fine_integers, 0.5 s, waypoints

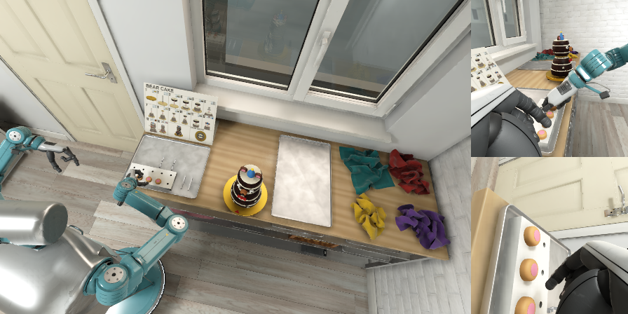R 504 28 71, 46 -28 -84, 52 86 0, 29, tips 15 16 124, 15 77 125, 6 43 74. L 364 293 220, -37 -55 -75, -72 68 -14, 44, tips 15 -6 124, 15 -87 126, 6 -44 75. Base. Camera 195 -552 1263, 47 15 -87, 42 -91 7
50410,2827,7066,6899,24878,-2082,2917,1521,1626,12445,1521,7746,12528,627,4340,7397,36350,29272,21973,9229,-23164,5260,4396,1527,-649,12429,1539,-8693,12552,608,-4396,7450,0,0,0

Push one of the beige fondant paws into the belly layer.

51891,1948,4503,6908,24897,-2092,2888,1460,1659,12442,1467,7716,12527,628,4341,7408,36357,29291,21966,9228,-23165,5258,4408,1455,-578,12504,1496,-8704,12469,609,-4405,7450,7,-4,1
